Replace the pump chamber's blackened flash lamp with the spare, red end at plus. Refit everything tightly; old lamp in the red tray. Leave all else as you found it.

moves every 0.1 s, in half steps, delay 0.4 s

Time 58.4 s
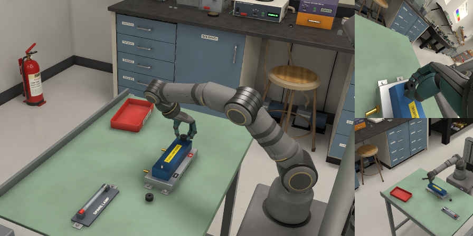C530 R514690545500600500597500524018t512522605i518554606m504552605e551629492

R500498500500338500500t501518495i499489496m500496498
R500500500500338500500t501519494i500488496
R501500498500348500500
R501500498502362501500
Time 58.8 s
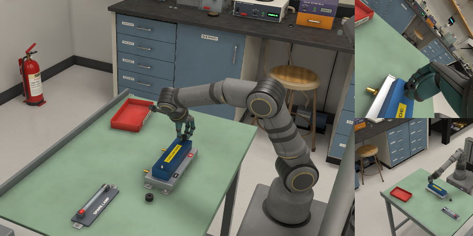C530 R514690546500600500556500583018t512522605i518553606m503551605e564619487

R500498500500376500500m501495498
R500498500499388502500e550498520
R501498503501398503500t501516495i498486495
R499498502501404503500e531504541
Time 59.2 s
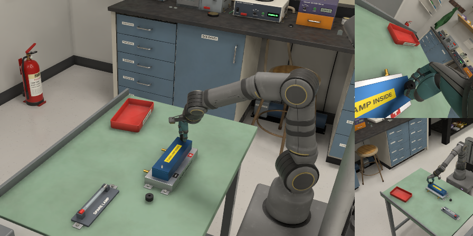C530 R514690546500600499473501596017t512523604i519553606m503552605e586612488

R501496504501404503500
R499496504499398502500e547526603
R499496502498388499500
R499498502498374499500
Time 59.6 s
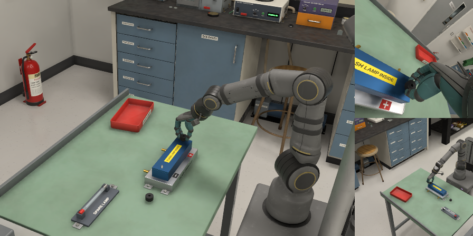C530 R514690545501600499426501567017t512524604i519554606m503553605e595611491

R499500502498360499500
R499500502500348500500
R499500502500342500500
R500500500500340500500
